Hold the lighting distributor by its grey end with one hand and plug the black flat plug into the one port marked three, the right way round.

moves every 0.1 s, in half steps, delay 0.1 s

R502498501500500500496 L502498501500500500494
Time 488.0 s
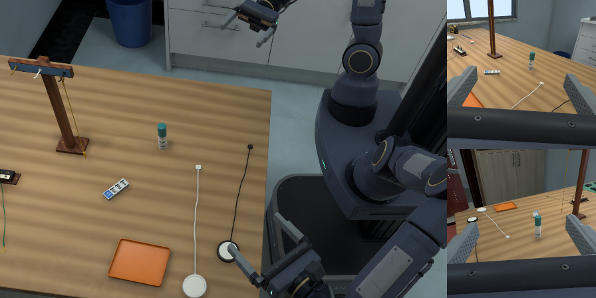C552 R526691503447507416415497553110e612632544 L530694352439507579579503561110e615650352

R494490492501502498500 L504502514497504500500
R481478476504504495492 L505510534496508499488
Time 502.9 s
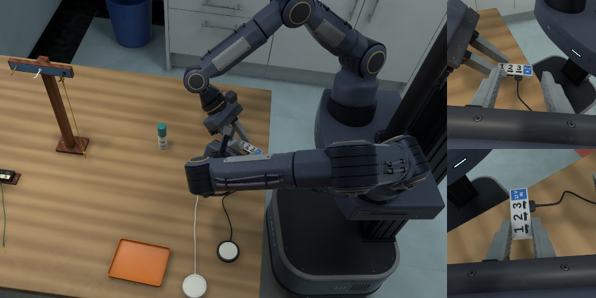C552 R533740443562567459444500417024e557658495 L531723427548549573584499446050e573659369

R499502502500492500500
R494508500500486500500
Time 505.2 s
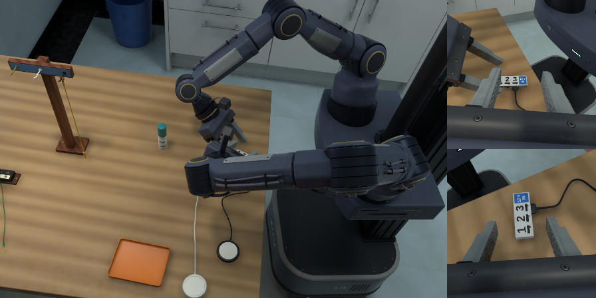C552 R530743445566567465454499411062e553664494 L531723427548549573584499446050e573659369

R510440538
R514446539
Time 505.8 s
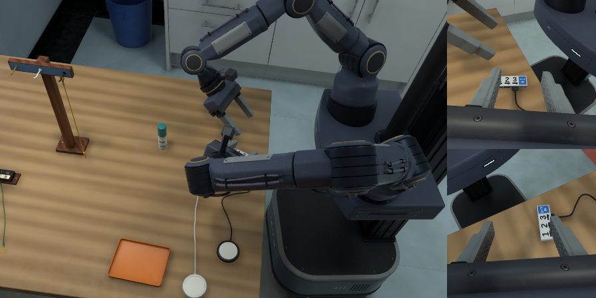C552 R533729454566567465454500411071e559654501 L531723427548549573584499446050e573659369

hold
hold
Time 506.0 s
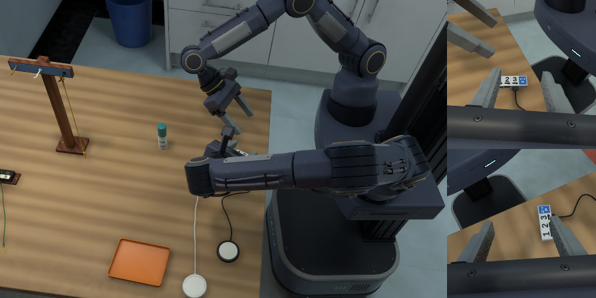C552 R533730454566567465454500411071e559654501 L531723427548549573584499446050e573659369

hold
R503500500
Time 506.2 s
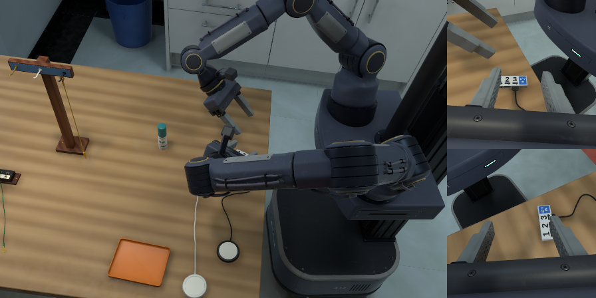C552 R533730454566567465454500411071e559654501 L531723427548549573584499446050e573659369

hold
hold
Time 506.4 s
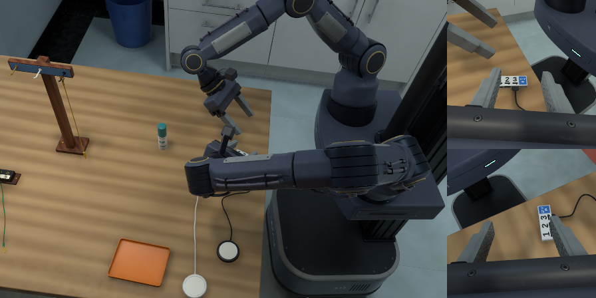C552 R533730454566567466454500411071e559654501 L531723427548549573584499446050e573659369

hold
hold
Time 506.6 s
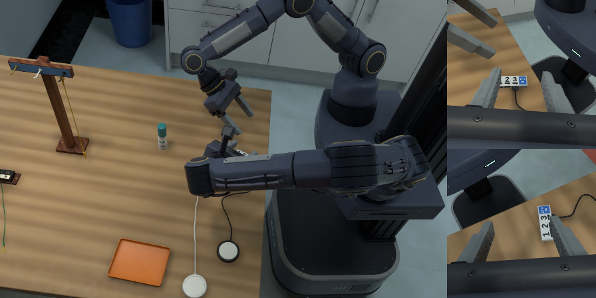C552 R533730454566567466454500411071e559654501 L531723427548549573584499446050e573659369

done
